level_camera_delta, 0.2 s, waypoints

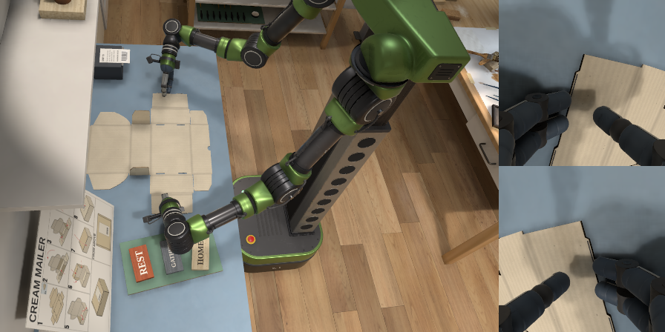R -127 1290 1127, -5 88 -47, 9 47 88, 20, tips 0 -19 146, 12 18 147, -12 18 146. L -66 1290 602, -14 88 45, -28 -47 84, 19, tips 0 18 145, 12 -18 147, -12 -18 147. Base. Camera 1313, 14 84 53, 99 -17 0

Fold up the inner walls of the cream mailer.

R501497492500500500501t500500500i500500500m500501500 L500498509500500500501t500500500i500500500m500500500 B500500500
